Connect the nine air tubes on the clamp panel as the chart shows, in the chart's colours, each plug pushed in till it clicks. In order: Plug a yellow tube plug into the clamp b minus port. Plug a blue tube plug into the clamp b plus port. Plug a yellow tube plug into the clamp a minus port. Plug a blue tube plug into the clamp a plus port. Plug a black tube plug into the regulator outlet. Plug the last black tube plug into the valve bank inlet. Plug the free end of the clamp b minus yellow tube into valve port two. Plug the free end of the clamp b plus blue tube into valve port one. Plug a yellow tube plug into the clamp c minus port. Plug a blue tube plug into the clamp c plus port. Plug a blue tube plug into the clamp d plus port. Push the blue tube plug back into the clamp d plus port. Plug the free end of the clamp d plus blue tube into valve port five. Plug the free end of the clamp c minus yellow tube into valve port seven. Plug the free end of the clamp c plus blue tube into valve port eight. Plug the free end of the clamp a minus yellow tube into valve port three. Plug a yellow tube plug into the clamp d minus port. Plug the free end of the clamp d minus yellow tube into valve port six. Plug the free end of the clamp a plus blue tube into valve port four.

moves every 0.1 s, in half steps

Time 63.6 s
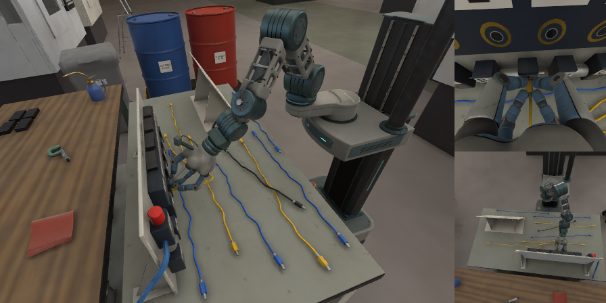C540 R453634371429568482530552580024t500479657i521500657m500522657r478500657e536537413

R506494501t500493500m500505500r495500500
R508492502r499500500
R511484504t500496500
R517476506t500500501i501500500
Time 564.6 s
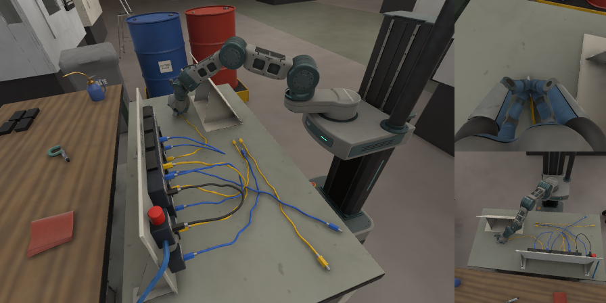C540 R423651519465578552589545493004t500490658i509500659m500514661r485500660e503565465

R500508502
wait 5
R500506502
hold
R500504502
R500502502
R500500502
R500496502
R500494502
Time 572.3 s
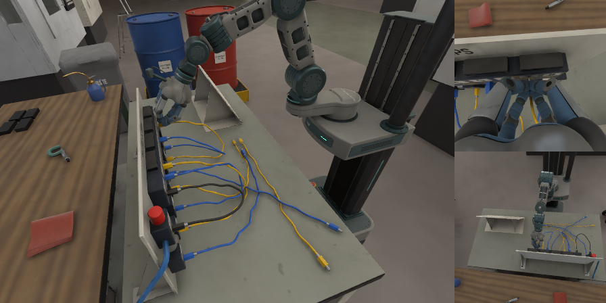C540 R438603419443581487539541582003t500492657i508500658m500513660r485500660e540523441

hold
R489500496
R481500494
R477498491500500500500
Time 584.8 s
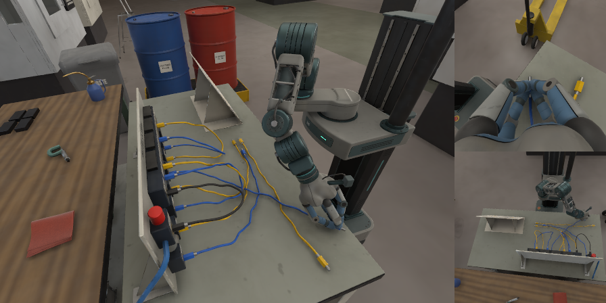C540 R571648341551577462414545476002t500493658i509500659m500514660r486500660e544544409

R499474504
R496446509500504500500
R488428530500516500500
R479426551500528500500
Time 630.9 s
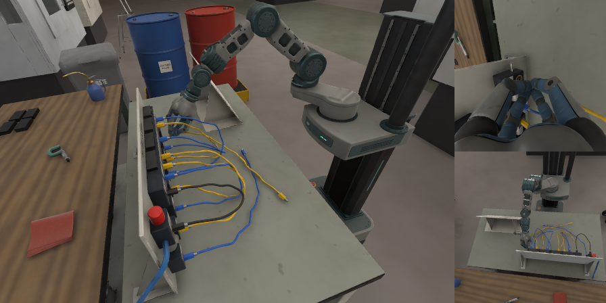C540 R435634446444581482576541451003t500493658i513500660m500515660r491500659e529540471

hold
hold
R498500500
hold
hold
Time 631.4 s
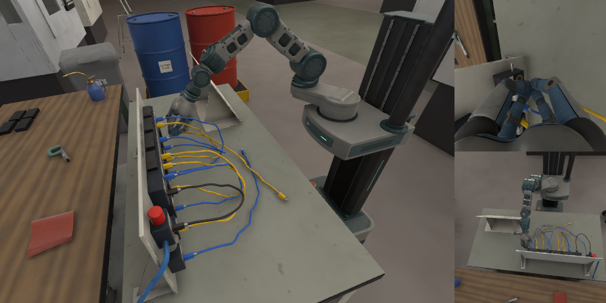C540 R435634446444581482576541450003t500493658i513500660m500515660r491500659e529541471

hold
R494498499500504502500
R487496495499506504500
R481498492499506504500
R481498494500504502500
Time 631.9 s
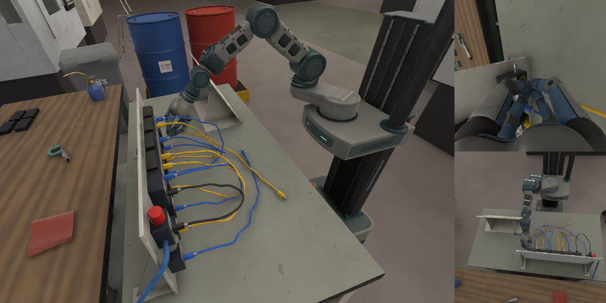C540 R432634446442580483574543448003t500493658i513500660m500515660r491500659e528541470

R481498494
R482500496500502500500
R487498493
hold
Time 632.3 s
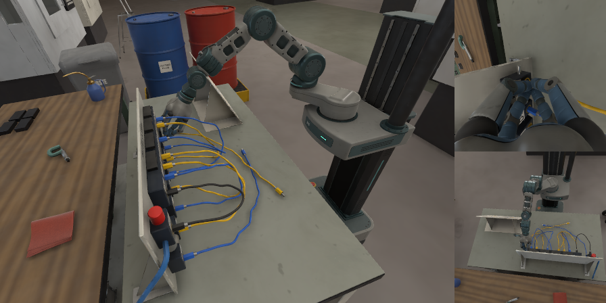C540 R429634445442580484573542447003t500493658i513500660m500515660r491500659e526543469

hold
hold
R491500496
R483500494
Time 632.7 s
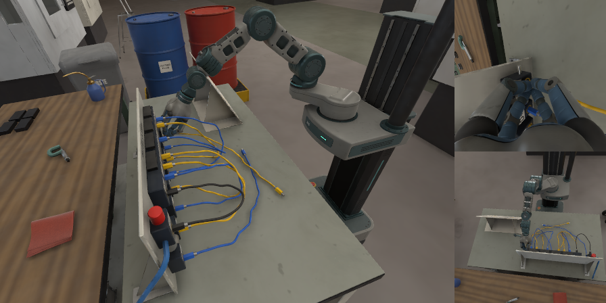C540 R429634445442580485573542447003t500493658i513500660m500515660r491500659e526543468

R479498492500500500500
R477498491500500500500
R483498492499500504500
R485498495498498510500
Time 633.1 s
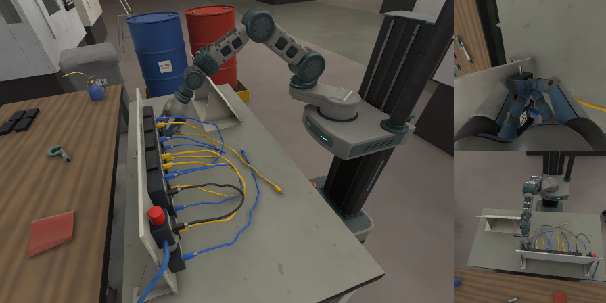C540 R428634444443581485574541447003t500493658i513500660m500515660r491500658e524544468

R487498495494498517500
R489500496493500523500
R491500496493500525500
R493500496495500523500
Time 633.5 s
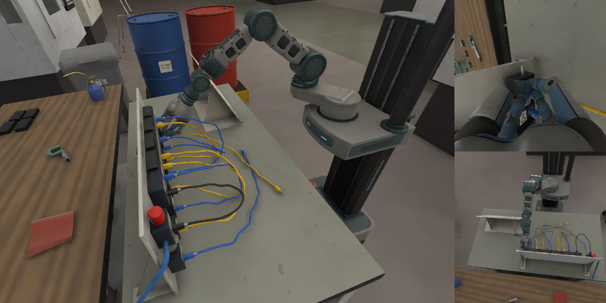C540 R428634444434573482569548445003t500493658i513500660m500515660r491500659e527543470

R496498497496500518500
R498498498
R498498498
hold
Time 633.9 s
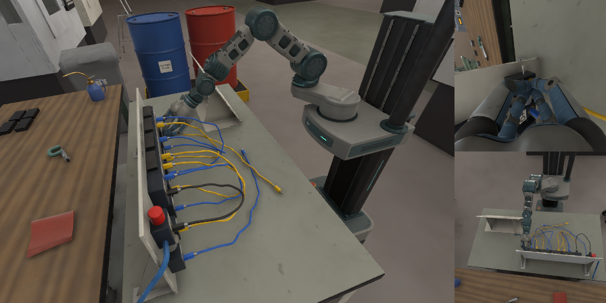C540 R429634445430568481565552445003t500493658i513500660m500515660r491500659e528543470

hold
Rt500523483i460500469m500461470r536500471
Rt500507493i479500484m500479485r516500486
Rt500486500i504500495m500502495r492500497
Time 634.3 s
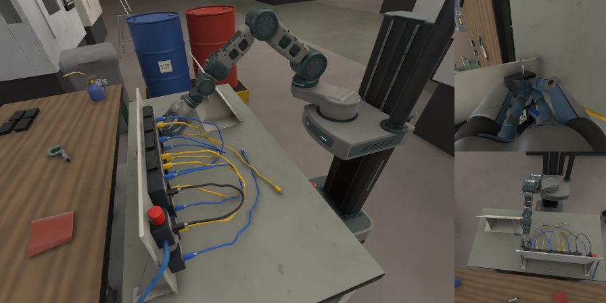C540 R429634445429568481565552445004t500492657i514500660m500515659r491500658e528543470

Rt500483500i513500497m500511498r483500499
Rt500484502i513500499m500512499
Rt500488502i513500500m500511500r486500502
Rt500491502i505500501m500504501r489500503
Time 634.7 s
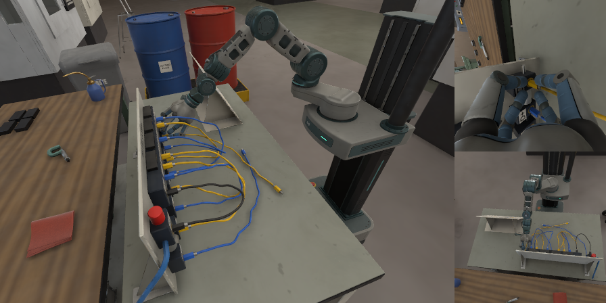C540 R429634445429568481565552445029t500479656i527500657m500526657r479500655e528543470

Rt500491502i500500501r489500503
R496498499t500491502i498500500m500499500r489500503
R496498497t500491503i498500500m500499500r489500504
R496498497t500494502i498500499m500498499r493500503
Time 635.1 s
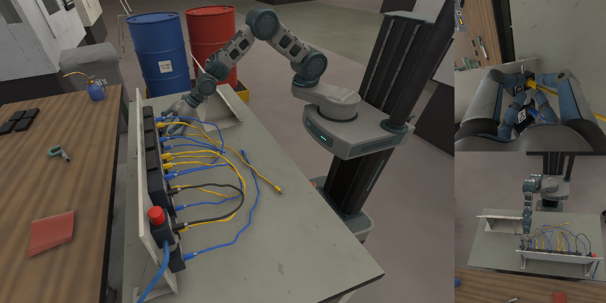C540 R429634445429568481565552444034t500474656i527500658m500527657r476500656e529543470

R496498497t500502499i492500497m500492497r503500499
R498496500t500508497i486500494m500486494r510500496
R502492500t500510496i484500493m500484493r514500494
R510488502i489500495m500489495
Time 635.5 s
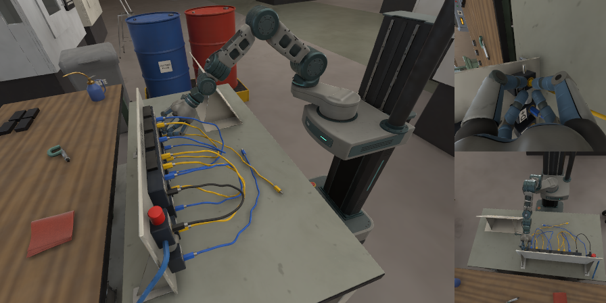C540 R429633445429568481565552445015t500481654i515500653m500515652r484500653e529542470

R515480505t500493504i512500505m500511505r490500505
R521472506e530484512
R527464510r488500505
R525450509i505500502
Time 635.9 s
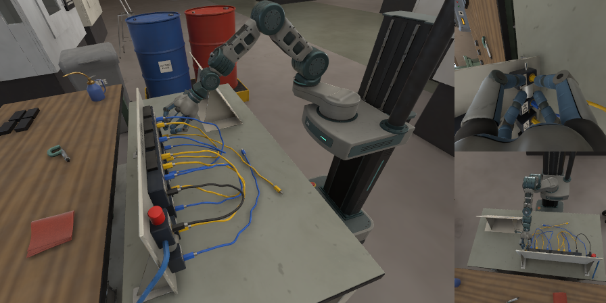C540 R434628446429567481565552445030t500475658i525500657m500524657r476500657e535539472

R513440505t500499500
R502434498
R498428498m500501500
R502426498
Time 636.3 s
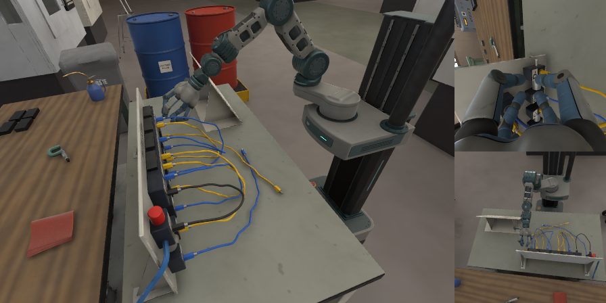C540 R435614447429567481565552445033t500474658i526500658m500526657r474500657e541532474

R508426500498498498500
R527430498495494497500
R557434493489488494500
R575440491476494489500
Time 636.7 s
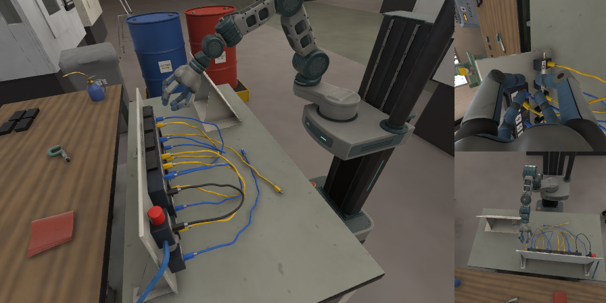C540 R439601446430568477567550445034t500474658i526500658m500526657r474500657e551526478

R576446489459512479500
R570464486449526471500
R566484485444534466500
R564502487445538462500
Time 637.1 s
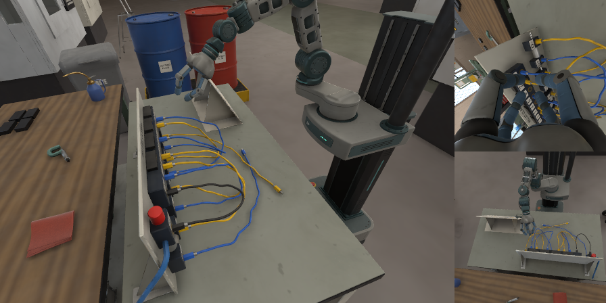C540 R457591443438569462563515424034t500474658i526500658m500526657r474500657e563522483

R562514486445538460500
R561520482447538458500
R559520482450538455500
R546516485461528463500
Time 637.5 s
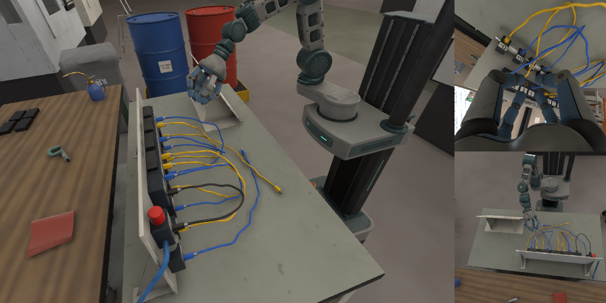C540 R470594439447570452537468413034t500474658i526500658m500526657r474500657e568520485

R522510492480514479500
R506504499
hold
hold
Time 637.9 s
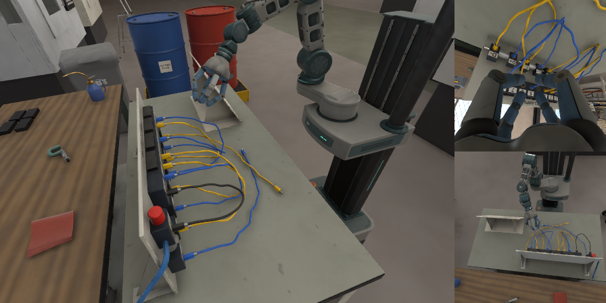C540 R473595438450570449528458414034t500474658i526500658m500526657r474500657e568520486

R522510492484516480500
R546518485465532460500
R557520479459538451500
R556520479462538447500
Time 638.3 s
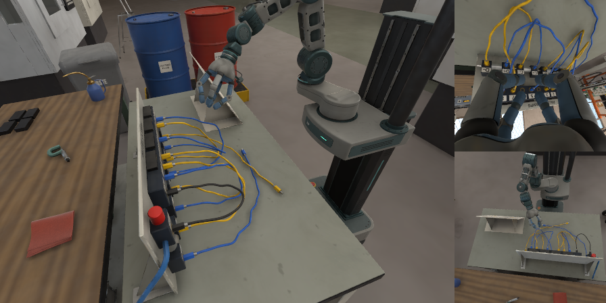C540 R481598436456571444501438421034t500474658i526500658m500526657r474500657e570520487

R554520475464540446500
R552522474467540444500
R552520474469540442500
R550522474472538441500e493504503
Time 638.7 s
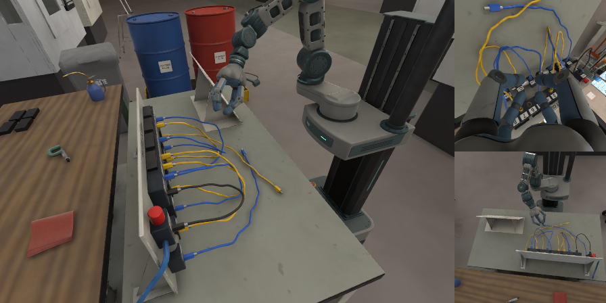C540 R492603430468572438453431445034t500474658i526500658m500526657r474500657e570520486

R551520472474540439500
R551520472478540438500
R549520469482540439500
R545522469485540437500
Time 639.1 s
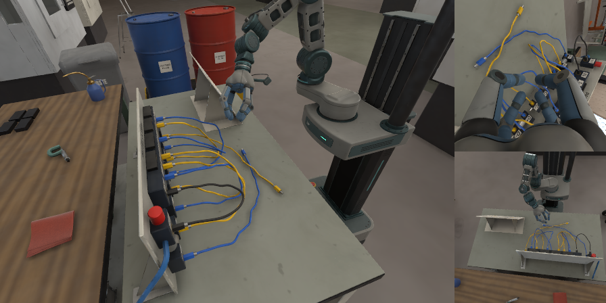C540 R503607424481572434415454475034t500474658i526500658m500526657r474500657e569520485

R548522467486542438500
R546526467489542436500
R544538464493542437500
R542550464497540436500
